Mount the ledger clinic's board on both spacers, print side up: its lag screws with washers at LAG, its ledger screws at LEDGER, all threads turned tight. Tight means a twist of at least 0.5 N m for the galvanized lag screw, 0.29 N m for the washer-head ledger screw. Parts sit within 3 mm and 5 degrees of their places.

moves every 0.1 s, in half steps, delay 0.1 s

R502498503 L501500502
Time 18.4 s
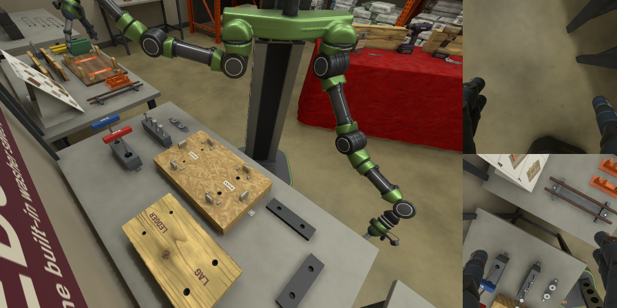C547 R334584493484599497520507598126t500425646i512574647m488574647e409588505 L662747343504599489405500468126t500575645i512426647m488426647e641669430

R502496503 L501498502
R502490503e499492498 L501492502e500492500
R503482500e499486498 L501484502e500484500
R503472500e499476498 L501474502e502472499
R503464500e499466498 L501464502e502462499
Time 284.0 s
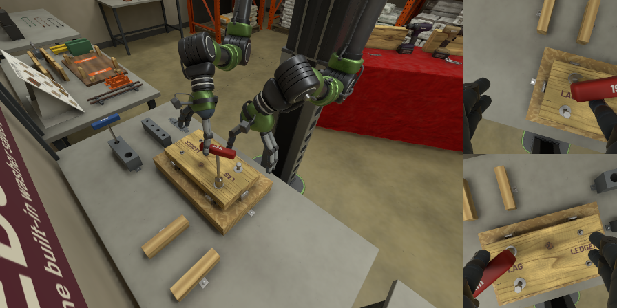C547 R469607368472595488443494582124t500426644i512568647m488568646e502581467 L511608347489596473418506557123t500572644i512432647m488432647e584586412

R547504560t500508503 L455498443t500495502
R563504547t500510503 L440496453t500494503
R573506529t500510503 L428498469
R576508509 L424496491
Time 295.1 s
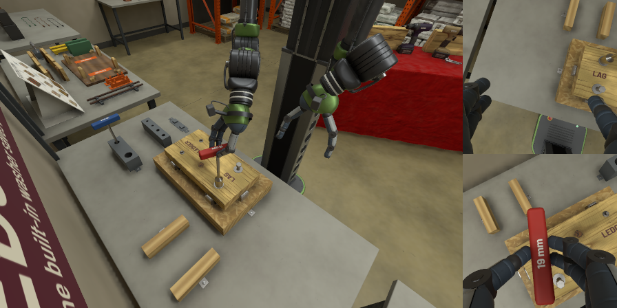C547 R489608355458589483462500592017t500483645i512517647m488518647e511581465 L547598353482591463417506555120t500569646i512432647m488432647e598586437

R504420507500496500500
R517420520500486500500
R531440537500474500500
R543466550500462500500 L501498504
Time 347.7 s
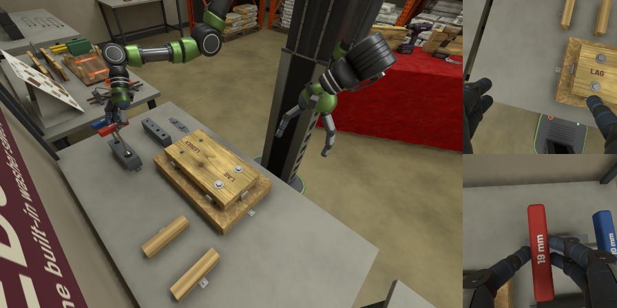C547 R389628402462588471429492570017t500483646i512517646m488517647e472574474 L546597354481591464419506558116t500568646i512434647m488434647e597586436

R501534501
R501520501
hold
hold
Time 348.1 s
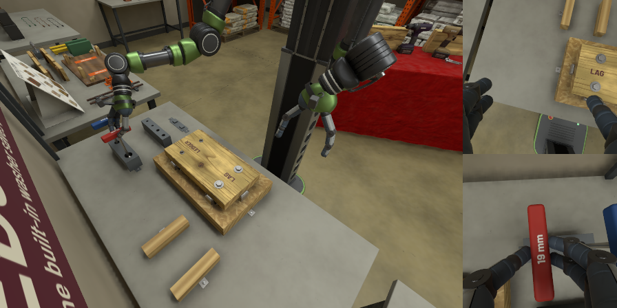C547 R388634402462588471429492569017t500483646i512517646m488517647e471574474 L546597354481591464419507558116t500568646i512434647m488434647e597586435

hold
hold
Rt500508497i500494498m500493497
Rt500503499i500498499m500498499
Rt500499500i500501500m500501500
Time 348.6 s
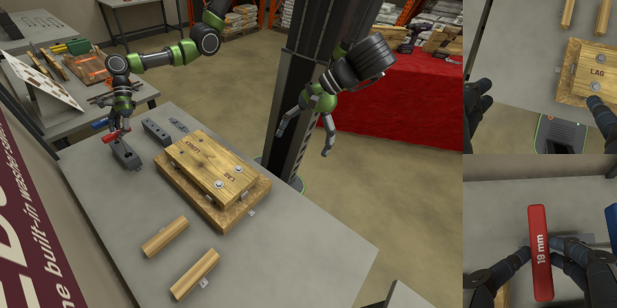C547 R388635402462588471429492570018t500483646i512518646m488517647e471573473 L546597354481591464419506558116t500568646i512434647m488434647e597586436

Rt500498500i500502500m500502500
Rt500497500i500503500m500503500
Rt500496500i500504500m500504500
Rt500488500i500512500m500512500
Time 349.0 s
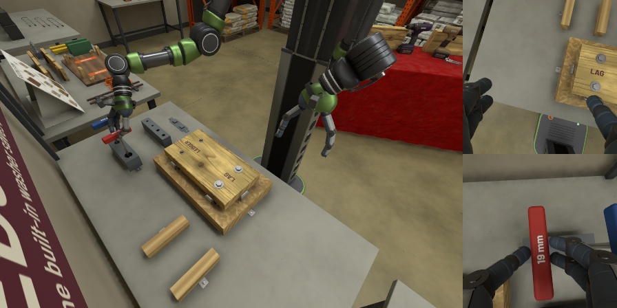C547 R388635402462588471429492570023t500480646i512520647m488519647e471573474 L546597354481591464419506558116t500568646i512434647m488434647e597586436

Rt500487500i500512500m500513500
R501500501
hold
hold
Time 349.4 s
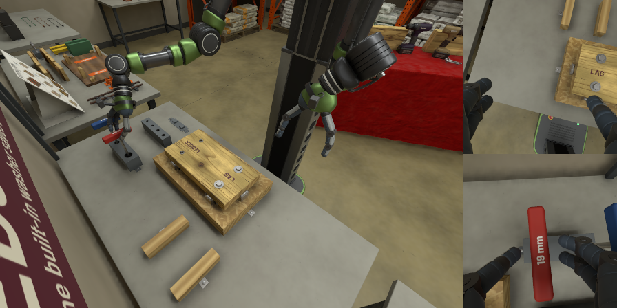C547 R388635402462588471429492570048t500467646i512532647m488532647e471573474 L546597354481591464419506558116t500568646i512434647m488434647e597586435

hold
R503496500 L500498503
R503480500 L482498510
R500460503 L457498517
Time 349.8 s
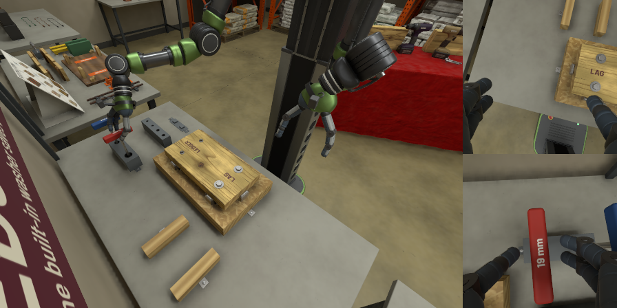C547 R388635402462588471429492570050t500466646i512533647m488533647e471573474 L546597354481591464419506558116t500568646i512434647m488434647e597586435

R489440514499498499500 L429500528500498500500
R473430529 L405500534
R449444553497498494500 L391500540
R427466571496498493500 L384498544
